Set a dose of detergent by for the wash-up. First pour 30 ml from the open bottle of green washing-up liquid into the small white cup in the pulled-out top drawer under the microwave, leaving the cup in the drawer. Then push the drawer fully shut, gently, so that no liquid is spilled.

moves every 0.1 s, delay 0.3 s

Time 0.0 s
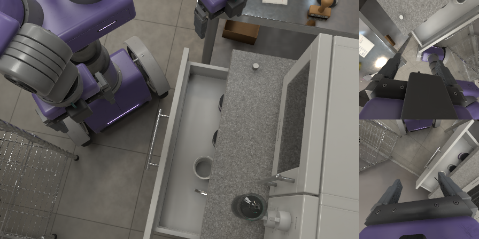C575 R456655295500600500583500556094e390581329 L523672355500600500417500444094e485581411

hold
R503502498499499499500
R507506496498498497500
R515512491495497493500
R523517486492496490500
R528520483490494487500
R530522482489493486500
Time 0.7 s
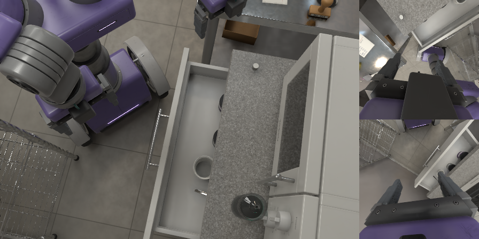C575 R459658293505600496581498558094e391581328 L523672355500600500417500444094e485581411

R531522482489493486500
R532522482489493485500
R532522481489494485500
R532522481489494485500
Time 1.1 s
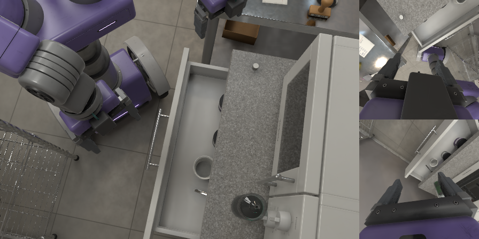C575 R473668285528594481573492567094e394583326 L523672355500600500417500444094e485581411

R532521482489493485500
R531521482489493485500
R532521483489493485500
R532521483489493485500
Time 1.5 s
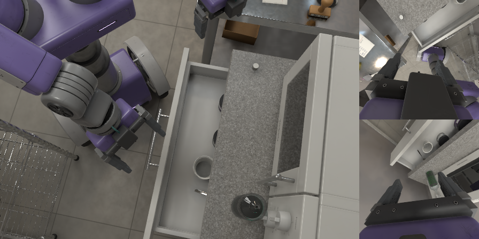C575 R485677278547584472565488575094e401587322 L523672355500600500417500444094e485581411

R532520483488493485500
R531519483488493485500
R530519483488494486500
R530519482489494486500
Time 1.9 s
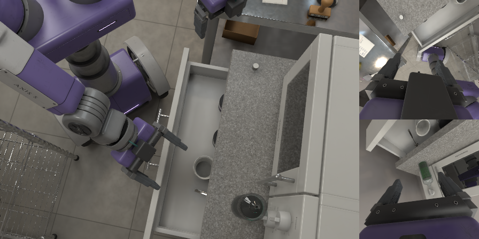C575 R501687269569563465553489584094e416595321 L523672355500600500417500444094e485581411

R531519483489493485500
R530520483489493485500
R529520484489494485500
R528518485489494486500
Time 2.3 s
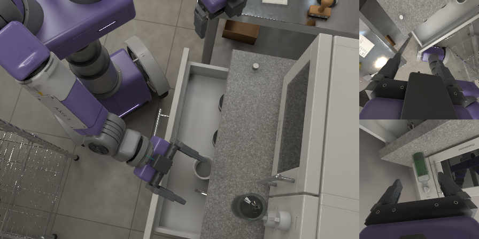C575 R512694263582544464544492590094e430611317 L523672355500600500417500444094e485581411

R523515488491495489500
R515510492494497492500
R508505496497498495500
hold
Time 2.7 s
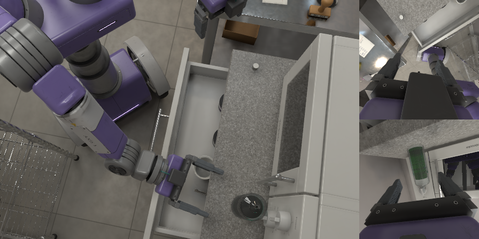C575 R525703256592521467534499594094e437632311 L523672355500600500417500444094e485581411

hold
R501500499
R505502498e504505503
R511504496499500500494
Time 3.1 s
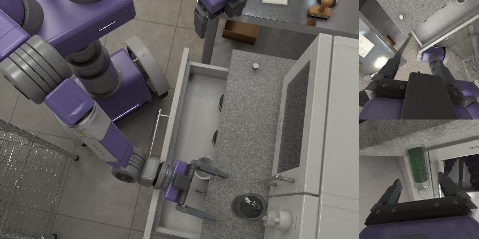C575 R526704256593517468532500595094e437637310 L523672355500600500417500444094e485581411

R520506494
R527508492500501500490
R529509491
R528507491500500500486
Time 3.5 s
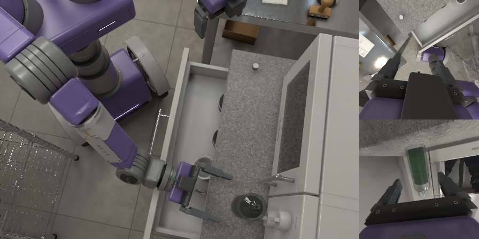C575 R531705254593517468532500595094e439642310 L523672355500600500417500444094e485581411

R525505492
R521504492500500500485
R516502494
R509501496
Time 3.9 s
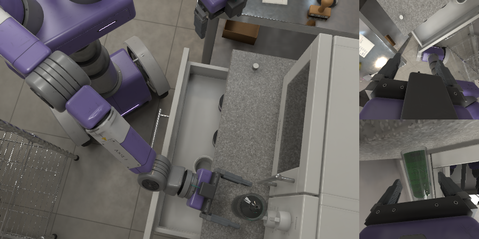C575 R543708250593517468533500595088e441658311 L523672355500600500417500444094e485581411

R504500499
hold
hold
R500501500500500500460
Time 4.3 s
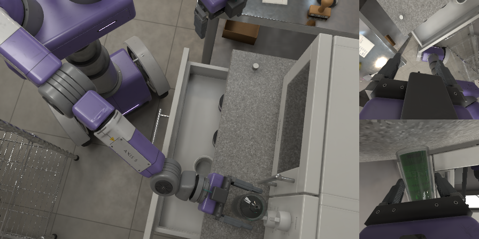C575 R548709249593517468533500595079e439671312 L523672355500600500417500444094e485581411

R500500500500500500460
R500500500500500500460
hold
hold
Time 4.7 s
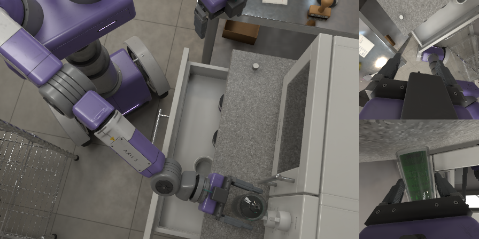C575 R548709249593517468533500595079e439672312 L523672355500600500417500444094e485581411

R500500500500500500460
R500500500500500500490
R500500500500500500490
R500500500500500500490
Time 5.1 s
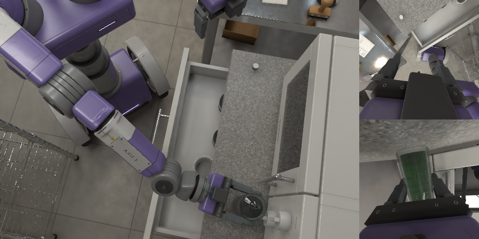C575 R548709249593517468533500595060e439672312 L523672355500600500417500444094e485581411

R500500500500500500490
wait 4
R499497500 L500500500500500500460
R496494500499500500500 L500500500500500500460
R490489502497501501500 L500500500500500500460
R483486505496501502500
R475486508493502504500 L500500501500500500460
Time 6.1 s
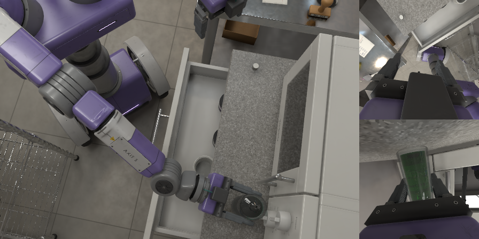C575 R547709249593517468533500594060e440667312 L523672355500600500417500444094e485581411

R469490508489503506500 L500500500500500500460
R469494507486503508500 L500500500500500500460
R473498505485503508500 L499500500500500500460
R477500504484504508500 L499500500500500500470
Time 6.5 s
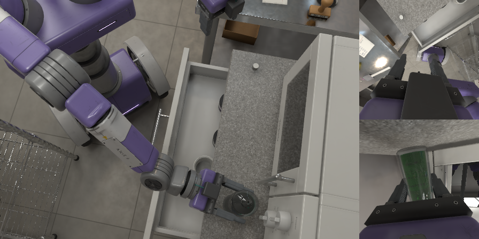C575 R537704251591519463536513593060e441644312 L524672355500600500417500444044e486581411

R479501504484505509500
R479501504484504509500
R479501504484504509500e512495522
R480501503484504509500
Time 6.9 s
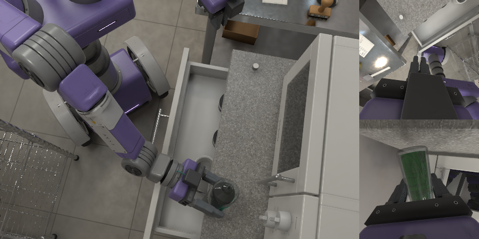C575 R526704254586521453537538585060e444635319 L523672355500600500417500444000e486581411

R481501504484504508500
R482502503484504508500
R484502503484505509500
R487501502484505509500
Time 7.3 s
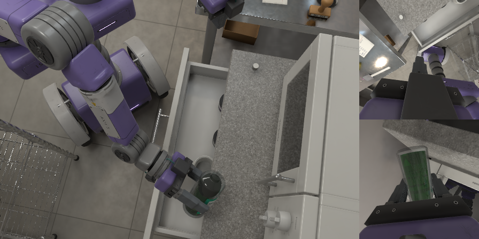C575 R518704255580520444536559573060e448633328 L523672355500600500417500444000e485581411

R489502502484504509500
R489502501485504508500
R490501501486504507500
R492501502489503506500
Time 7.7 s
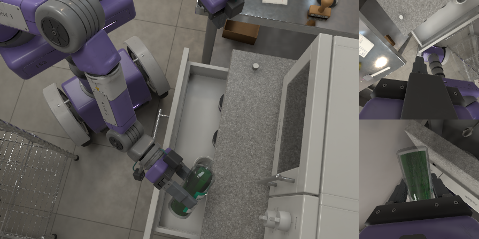C575 R511705256574516434531578554060e453636337 L523672355500600500417500444000e485581411

R495501501493502504500
R498500501496501502500
R499500500
hold
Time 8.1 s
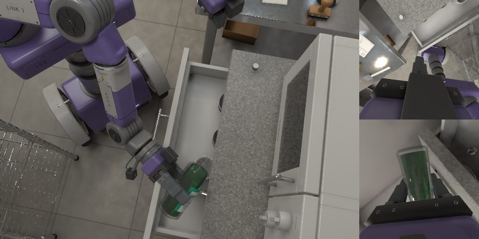C575 R507706257569511428524590536060e455640342 L523672355500600500417500444000e485581411

hold
R499499499497500502500
R499499498494500505500
R498499497490499508500
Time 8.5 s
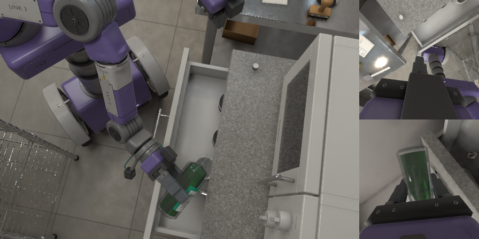C575 R507707257568510428523591535060e455641343 L523672355500600500417500444000e485581411

R497498497487499510500
R497498497486500511500
R498499498485500511500
R499499499485500511500
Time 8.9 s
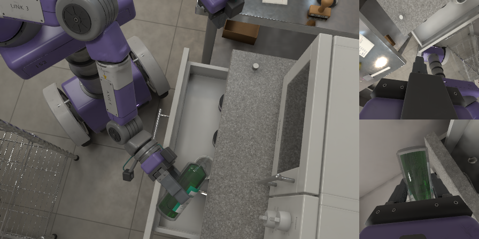C575 R506707256568508427514596524060e456644345 L523672355500600500417500444000e485581411

R500498500485500511500
R500498501485501511500
R501499502485501511500
R502498503486500511500
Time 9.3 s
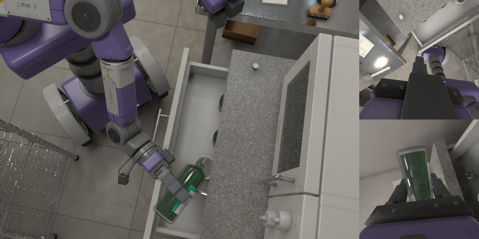C575 R505706255567504426497600503060e458650350 L523672355500600500417500444000e485581411

R502498503486500511500e501511507
R503498504486500511500e500506504 Le500500501
R504499505486500511500e500503501
R505497507485500511500e500501500
